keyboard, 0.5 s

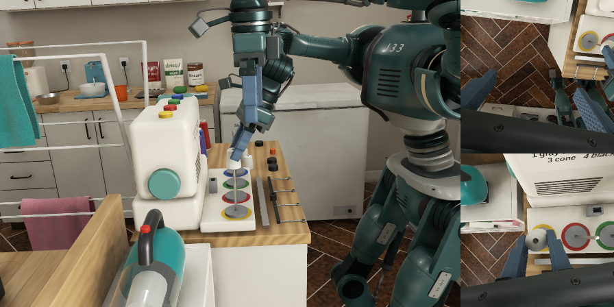R -6 298 849, -46 88 -8, -16 0 99, 28. L 32 151 663, 0 100 0, 14 0 99, 110. Base. Camera 480, -2 33 94, 100 5 0

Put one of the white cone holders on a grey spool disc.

R> f81 x5
